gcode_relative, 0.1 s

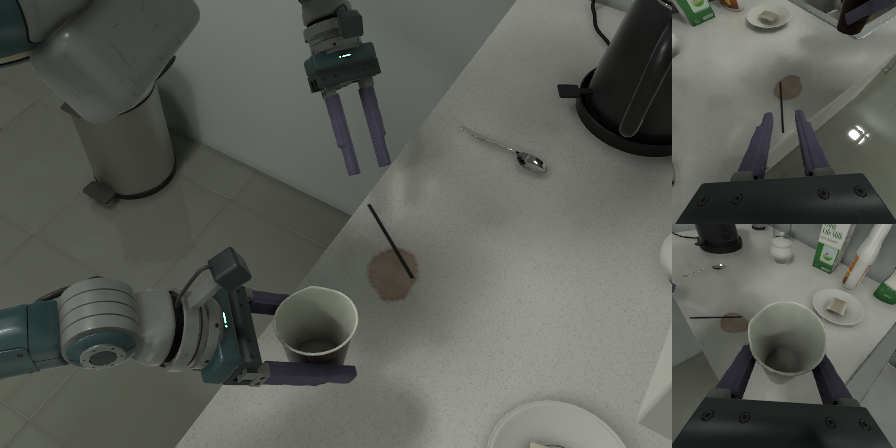R 385 -37 106, 57 61 -55, 73 -68 0, 59. L 284 208 80, 61 -46 -65, -57 -82 5, 30. Camera 553 -313 723, -31 52 -80, 85 52 1

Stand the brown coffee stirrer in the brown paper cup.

T1 G91 G1 X0.0 Y0.0 Z0.0 A0.0 B0.0 C0.0 S58.7
T2 G91 G1 X-0.9 Y2.1 Z-4.9 A0.2 B-1.5 C0.0 S30.0
